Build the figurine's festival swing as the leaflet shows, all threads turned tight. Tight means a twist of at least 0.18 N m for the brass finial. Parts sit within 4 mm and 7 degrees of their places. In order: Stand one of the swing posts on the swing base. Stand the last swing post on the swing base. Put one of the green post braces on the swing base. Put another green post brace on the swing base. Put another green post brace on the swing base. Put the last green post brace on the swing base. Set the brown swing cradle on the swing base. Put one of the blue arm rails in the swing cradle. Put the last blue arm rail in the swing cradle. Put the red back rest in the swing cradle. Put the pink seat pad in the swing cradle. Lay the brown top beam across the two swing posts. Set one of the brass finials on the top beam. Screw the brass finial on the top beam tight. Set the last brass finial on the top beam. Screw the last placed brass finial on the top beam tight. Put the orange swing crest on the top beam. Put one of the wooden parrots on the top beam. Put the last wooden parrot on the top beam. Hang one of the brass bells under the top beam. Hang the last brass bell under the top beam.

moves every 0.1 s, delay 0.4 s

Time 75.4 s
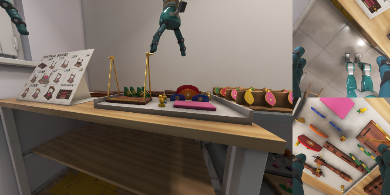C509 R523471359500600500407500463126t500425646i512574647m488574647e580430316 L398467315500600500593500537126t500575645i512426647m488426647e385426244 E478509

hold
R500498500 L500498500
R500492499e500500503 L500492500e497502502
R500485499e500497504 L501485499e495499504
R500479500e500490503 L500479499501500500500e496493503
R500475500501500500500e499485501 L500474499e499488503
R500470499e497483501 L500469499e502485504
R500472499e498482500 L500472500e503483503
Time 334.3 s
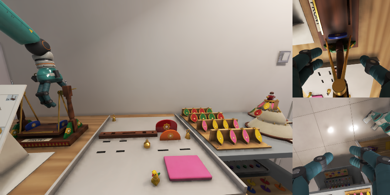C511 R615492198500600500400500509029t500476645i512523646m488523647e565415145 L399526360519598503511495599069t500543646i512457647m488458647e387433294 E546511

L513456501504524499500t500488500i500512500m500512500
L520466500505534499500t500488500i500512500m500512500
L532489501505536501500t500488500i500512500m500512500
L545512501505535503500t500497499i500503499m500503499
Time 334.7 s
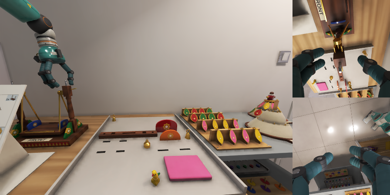C511 R615492198500600500400500509029t500476645i512523646m488523647e565415145 L405505361520598503517494598055t500536646i512464647m488465647e389426288 E546511

L552524501505534503500t500493498i500506499m500506499
L553525502505533503500t500498500i500502500m500501500
L552525501504533503500t500494499i500505499m500505499
L552526501504533503500t500491497i500507498m500507498
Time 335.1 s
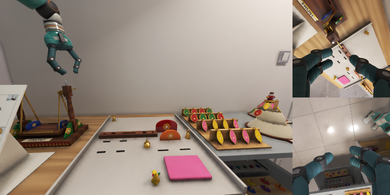C511 R615492198500600500400500509029t500476645i512523646m488523647e565415145 L416495361520598500559488580027t500522646i512478647m488478647e389427287 E546511

L552525501505533503500t500499500i500501500m500501500
L552525501505533503500t500497500i500503500m500503500
L552525501504533503500t500505502i500498501m500498501
L552526501503534503500m500498501e523562545
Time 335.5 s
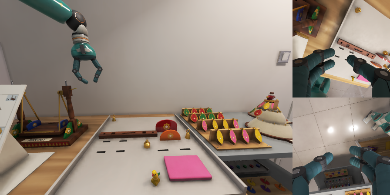C511 R615492198500600500400500509029t500476645i512523646m488523647e565415145 L439506361514599498591488540019t500518644i512481646m488482646e390433298 E546511

L552525501502534503500i500498501m500498501e534558540
L553525501502533503500e542553535
L553525500501533503500e548545529
L553525500500534503500
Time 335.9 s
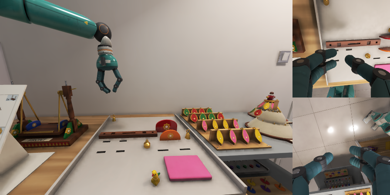C511 R615492198500600500400500509029t500476645i512523646m488523647e565415145 L461517362509600499599491491016t500516644i512484646m488484646e394452316 E546511

L553524501500534503500
L552526501500533503500
L552525500499533503500
L552525500499533503500
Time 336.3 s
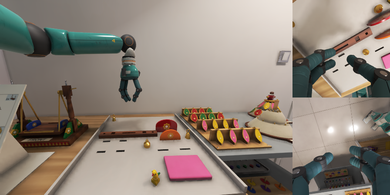C511 R615492198500600500400500509029t500476645i512523646m488523647e565415145 L483527362503600498583496444020t500519645i512482647m488482647e411475331 E546511

L550523500500532503500
L545522501500530502500
L534516501500523501500
L522511500501515501500
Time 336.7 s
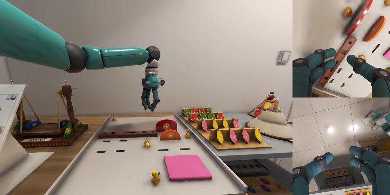C511 R615492198500600500400500509029t500476645i512523646m488523647e565415145 L505537362496600496547498412020t500519645i512482647m488482647e435486337 E546511

L510505500501507500500
L503502500
hold
L500500500500500500500
